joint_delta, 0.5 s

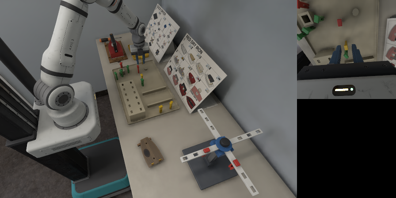R joints -35 37 105 -1 39 -47, 493 300 148, 0 -1 -100, 99 -13 0, 28. Torso joints 569. Base. Camera 305 -519 811, 16 60 -78, 95 -31 -4

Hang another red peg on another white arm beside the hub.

R446565444505490555500 B500500500
